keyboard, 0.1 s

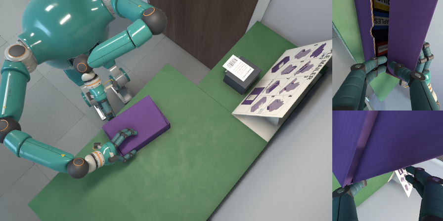R -176 1063 230, 70 53 49, 6 -72 70, 78, tips 0 -47 146, 12 48 147, -12 48 147. L -263 1042 332, 31 71 -64, 40 -70 -59, 4, tips 0 11 145, 12 -10 146, -12 -11 146. Base. Camera 1159, -4 95 32, 100 4 0

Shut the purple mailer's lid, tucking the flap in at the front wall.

R> f1 k1 q1 l1 x15 L> a1 f3 w1 z4
